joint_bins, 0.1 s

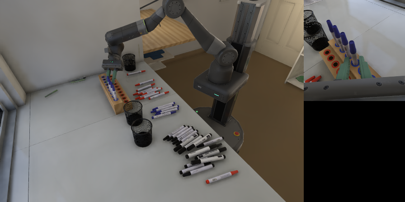R joints 40 55 50 57 70 -94, 677 -336 937, 65 48 -59, 58 -81 -1, 20. Torso joints 398. Base. Camera 1084 435 1503, -51 -56 -65, -71 70 -4

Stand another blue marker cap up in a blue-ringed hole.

126 124 131 122 131 143 47 128 128 128 128
